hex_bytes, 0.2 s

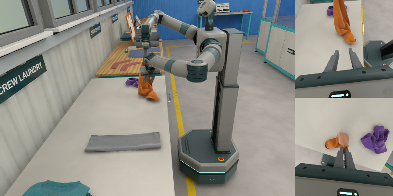R -58 526 1701, -11 99 -6, -13 4 99, 6. L -27 574 1394, -10 78 61, 99 1 15, 39. Base. Camera 1632, -3 46 89, 100 6 0

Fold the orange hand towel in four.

8657586937FE82885CF1E82F7B47D37FB88B7FEB2D800800800
